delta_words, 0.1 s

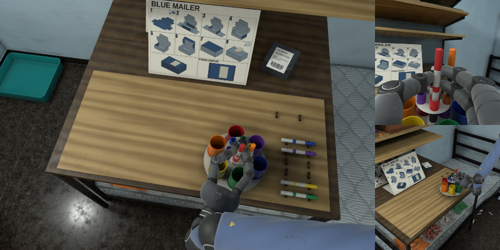R 139 800 295, 45 -2 89, 89 1 -45, 9, tips 0 -17 176, 15 15 178, -15 14 178. Base. Camera 1797, -1 90 44, 100 1 0

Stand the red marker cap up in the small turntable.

R right 14 near 1 ccw 5 close 9t500508497i500494498m500494498 B500500500
